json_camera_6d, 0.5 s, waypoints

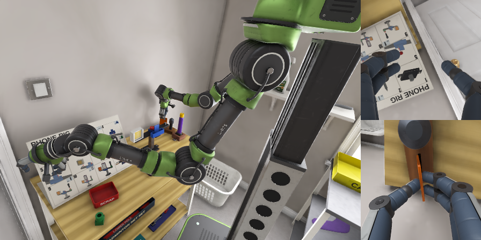R -127 -22 1433, -12 88 46, -39 38 -84, 0, tips 0 -7 145, 12 8 146, -12 9 147. L -475 169 643, -59 55 59, -78 -18 -61, 62, tips 0 40 146, 12 -39 147, -12 -39 147. Base. Camera 776, 13 -87 -47
{"right": {"position": [-0.127, -0.022, 1.433], "rotation": [0.911, 0.284, -0.299, -0.394, 0.380, -0.837], "gripper": 0.000, "thumb": [0.000, -0.007, 0.145], "index": [0.012, 0.008, 0.146], "middle": [-0.012, 0.009, 0.147]}, "left": {"position": [-0.475, 0.169, 0.643], "rotation": [0.228, 0.817, -0.529, -0.776, -0.176, -0.606], "gripper": 0.062, "thumb": [0.000, 0.040, 0.146], "index": [0.012, -0.039, 0.147], "middle": [-0.012, -0.039, 0.147]}, "base": [0.000, 0.000, 0.000]}

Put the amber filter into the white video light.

{"right": {"position": [-0.175, -0.043, 1.247], "rotation": [0.981, 0.100, 0.165, 0.098, 0.478, -0.873], "gripper": 0.000, "thumb": [0.000, 0.006, 0.138], "index": [0.012, -0.003, 0.141], "middle": [-0.012, -0.003, 0.142]}, "left": {"position": [-0.475, 0.169, 0.643], "rotation": [0.229, 0.817, -0.530, -0.776, -0.175, -0.605], "gripper": 0.062, "thumb": [0.000, 0.041, 0.145], "index": [0.012, -0.039, 0.146], "middle": [-0.012, -0.040, 0.146]}, "base": [0.000, 0.000, 0.000]}
